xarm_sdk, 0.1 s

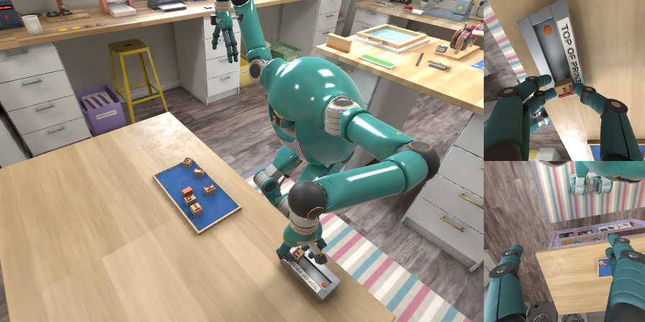R 292 -231 302, 0 0 -100, 0 100 0, 126, tips 0 -75 146, 12 74 147, -12 74 147. L 476 486 57, -15 -1 -99, 96 -23 -14, 29, tips 0 23 146, 12 -27 147, -12 -19 146. Base. Camera 807 711 686, -41 -63 -66, -85 53 3
right.set_servo_cartesian([292.2, -230.6, 302.5, 180.0, 0.0, 180.0])
right.set_gripper_position(850)
right.move_thumb(0.0, -74.9, 145.6)
right.move_index(11.5, 73.6, 146.7)
right.move_middle(-11.5, 73.6, 146.7)
left.set_servo_cartesian([475.8, 486.4, 57.1, -171.9, 2.5, 76.8])
left.set_gripper_position(193)
left.move_thumb(0.0, 22.6, 145.5)
left.move_index(11.5, -27.5, 146.9)
left.move_middle(-11.5, -18.6, 146.3)
base.move(0.0, 0.0, 0.0)

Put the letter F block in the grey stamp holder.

right.set_servo_cartesian([291.9, -230.5, 302.6, 180.0, 0.0, 180.0])
left.set_servo_cartesian([472.9, 486.1, 55.0, -178.7, 0.3, 76.7])
left.set_gripper_position(93)
left.move_thumb(0.0, 21.6, 145.5)
left.move_index(11.5, -27.4, 146.9)
left.move_middle(-11.5, -17.6, 147.3)
base.move(-0.1, 0.2, 0.0)
